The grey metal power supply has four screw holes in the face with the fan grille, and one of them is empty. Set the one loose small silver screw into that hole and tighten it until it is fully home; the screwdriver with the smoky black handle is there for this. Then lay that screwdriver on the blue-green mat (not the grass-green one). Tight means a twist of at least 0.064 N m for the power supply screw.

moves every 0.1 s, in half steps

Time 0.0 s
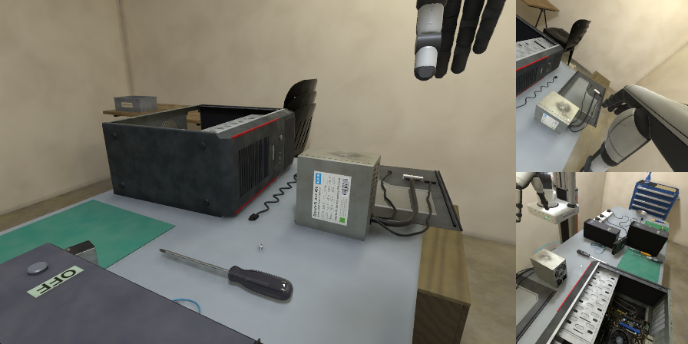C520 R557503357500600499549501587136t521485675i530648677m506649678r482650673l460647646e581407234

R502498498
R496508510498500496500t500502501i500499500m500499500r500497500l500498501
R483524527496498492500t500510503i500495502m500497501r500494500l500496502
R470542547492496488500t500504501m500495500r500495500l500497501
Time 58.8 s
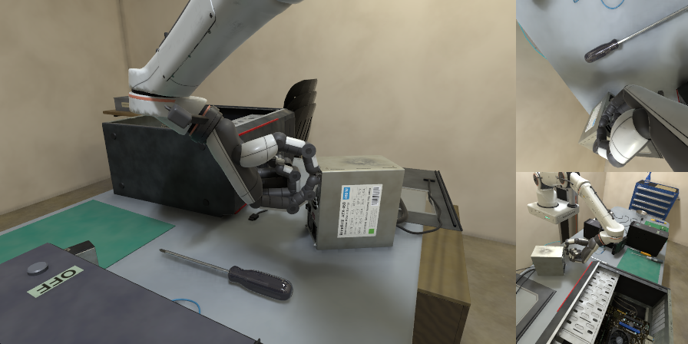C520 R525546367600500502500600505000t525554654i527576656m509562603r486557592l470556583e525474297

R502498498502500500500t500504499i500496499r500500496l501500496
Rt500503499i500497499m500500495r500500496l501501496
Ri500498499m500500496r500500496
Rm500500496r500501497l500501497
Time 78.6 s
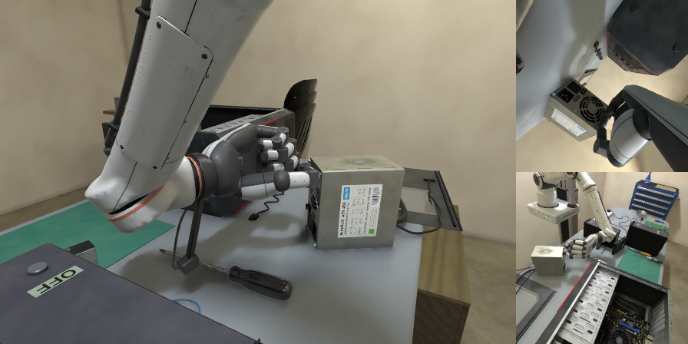C520 R525545367600499503498515599000t524554655i526577657m509563589r486560580l469559573e518464285

R502500500404500501500t500497500i500503500
R502498500406500503500t500494500i499507500m500499506r500499502l500499502
R502498500412500503500t501494500i499508500m500499508r500498508l500499505
R502498500420500503500t501496500m500500509r500498508l501496506
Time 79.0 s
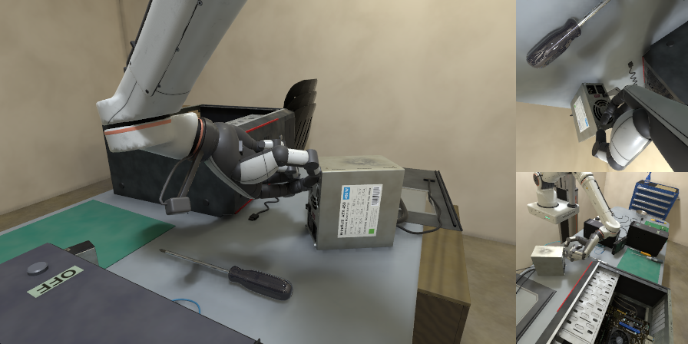C520 R525546367600499503499575566004t524547655i526585657m509562596r486558585l469558576e523459287

R502498500426502502500m499500509r500499505l501498507
R502498500432502502500m500500503r500500503l500500504
R502500498438502500500m500500503r500500503l500501504
R502498498444502500500m500500503r500500503
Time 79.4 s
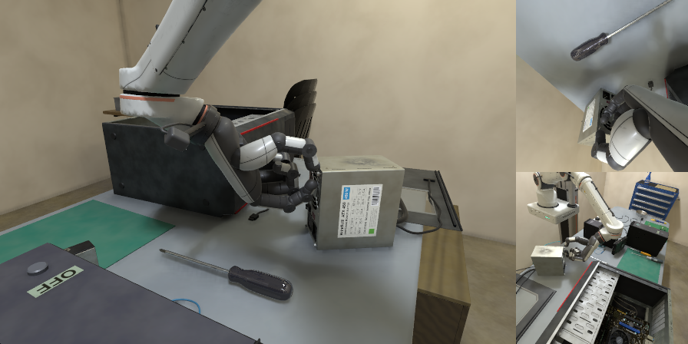C520 R524546367600500503499598522006t524547655i525587657m509562602r486557590l469557582e525466293

R504500498446502498500r500500503l501499503
R504500498464502499500m500500503r500500503l501499501
R504500496l501499501
hold
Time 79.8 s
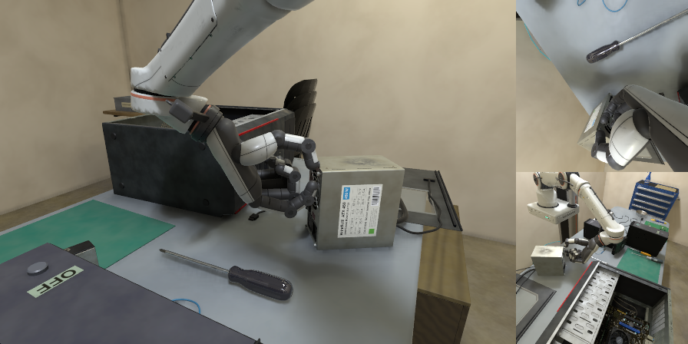C520 R525546367600501503499600500006t524547655i525587657m509562606r486557594l470555584e525476297

hold
hold
Rt500502500i500498500
R504500496t500505500i500494500
R504500496502500500500
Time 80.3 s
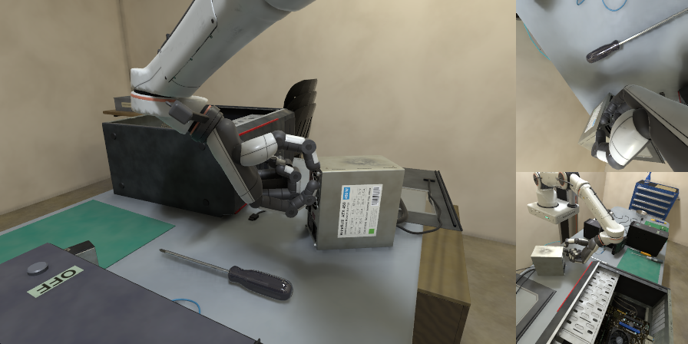C520 R525546367600500502500600501003t524549655i525584657m509562606r486557594l470555585e525476297

R504498498504500500500t500504500i501494500
R502498498504500500500t500503500i501494499
Rt500503500i501494500
R500498498504500500500t500499499i500499499
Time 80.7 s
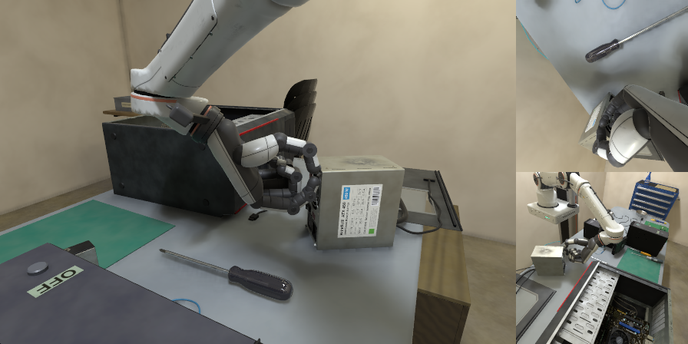C520 R525546367600500502500600503000t524552655i526577657m509562606r486557594l470555585e525475297

R502498498508500500500t500501498i500499498m500500498r500500498l500500499
R502498498528500501500t500502498i500498498m500500495r500500496l500500496
R502496498550500502500t501505499i501496499r500500496l501500496
R500496498560498502500t500504499m500500495r500500496l501501496
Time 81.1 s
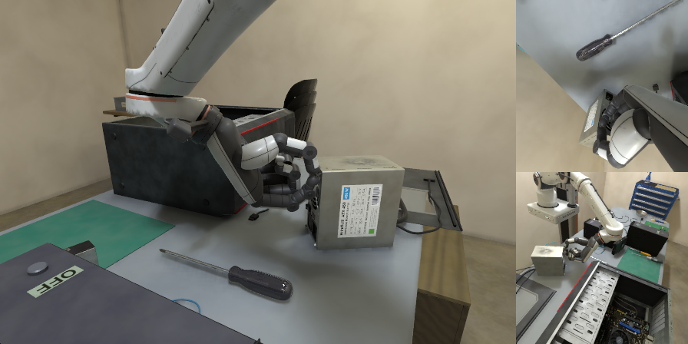C520 R525546367600499502500597524000t524553654i527576656m509562601r486557590l470555581e525468294

R500496498566498502500t501504499m500500495r500500496l501501496
R502498498572498502500i500496498r499500496
R502496498576498502500m500500496r499501497l500501497
R502496496580500501500m500501497
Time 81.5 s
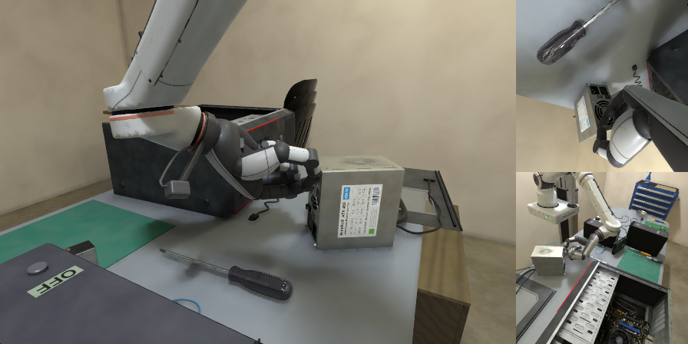C520 R525546367600500502499572569000t524554654i527575656m509562596r486557585l470557577e524459288

R502496496588500501500
R502498496594498501500
R500498496600498499500
R500498496582500499500t500501499i500498499m500500501
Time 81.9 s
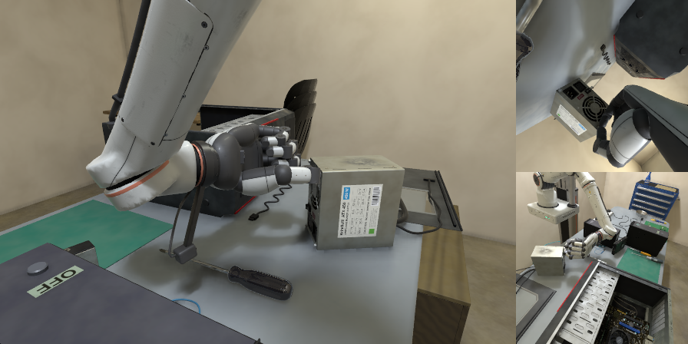C520 R525545367600501502498511599000t524554654i526575656m509563594r486558585l470557576e519462285

R500500498544500497500t499500500i500499500m500499500
R502500498488500496500t500499500i500501500m500499500
R502500500432500494500t500498500i500502500m500500499
R502498500404500497500t501497500i500503500m500501500
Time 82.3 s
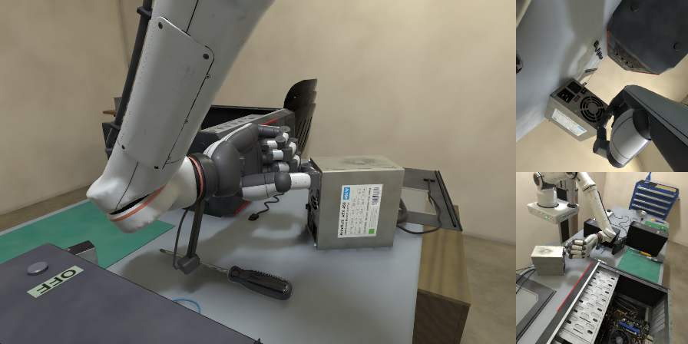C520 R525545367600499502498515599000t524553654i526576656m510562594r486558585l470557576e519463285

R502498500404500501500t500496500i499505500m500500501r500500501l500500501
R502498500410500503500i499506500m500498505r500500503l500499502
R502498500416500503500t500499500m500498506
R500498500424500504500m500498505r500500503l500500502
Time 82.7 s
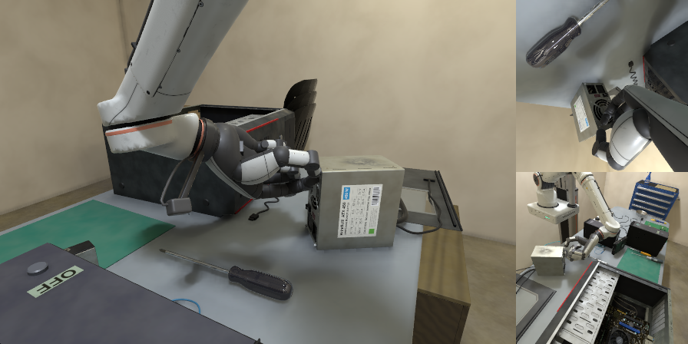C520 R525546367600498503499575566001t524549654i526583656m510561599r486558587l469556578e523459288

R502500500428500502500t500505500i500496500m499501507r500499507l501499506
R504500498436502500500t500506500l501499506
R504500498440502500500i501495500r500500504
R502498498444502500500t500498500i501495500
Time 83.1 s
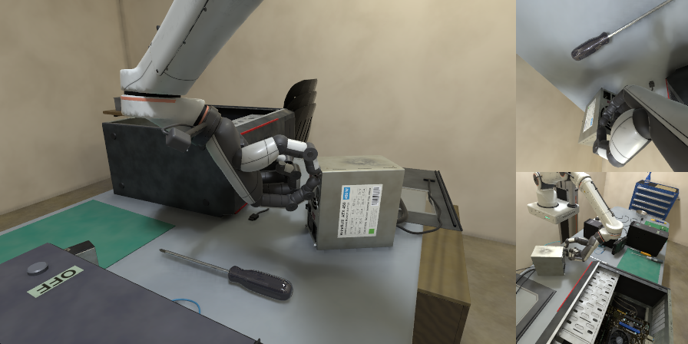C520 R525546367600500503499598521000t524553655i526580657m509561605r486557594l470555584e525468294

R504500498456502499500t500498500i501495500
R504500496478502497500t500500499i500499499
R504498496496502498500t501505499i500498498m500500498r500500498l500500499
R502498496504502498500t500504500i500498500m500500501r500500499l501500500
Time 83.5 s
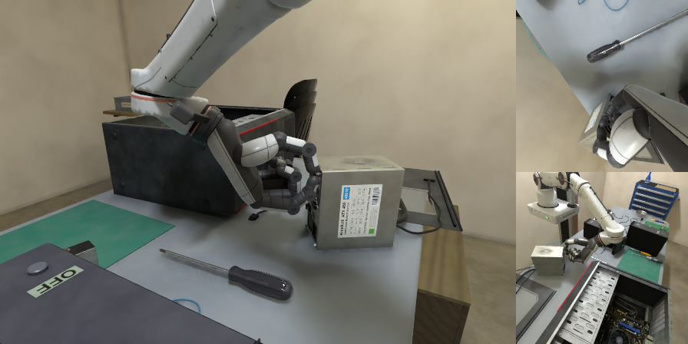C520 R525546367600500503500600501000t524553654i527576656m509562605r486557594l470555584e525475297

Rt500500501i500500501m500500501r500500501
R502498498504500500500t500502499i500498499m500500499r500500499l500500499
R504498498516500501500t501504497i500496497m500500496r500500496l500500496
R504498498538500501500t501504498m500500495l501500496
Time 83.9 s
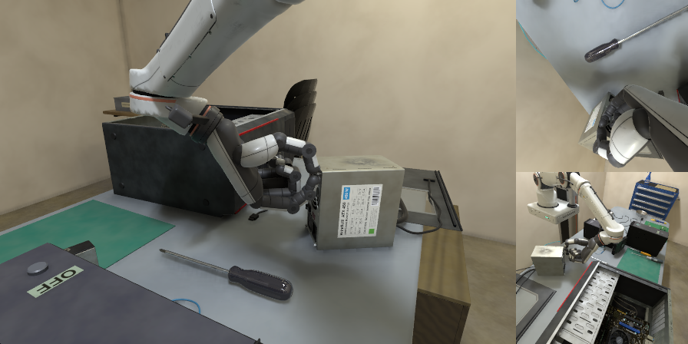C520 R525546367600499503500600507000t524553654i526576656m509562603r486557592l470556583e525473296

R502498498554500502500t501505498i501495498m500500495r500500496l501501496
R502496498560500502500m500500495r500500496l501501496
R502496498566498502500m500500496r500501496
R502496498574498502500m500500496r500501496l500501497
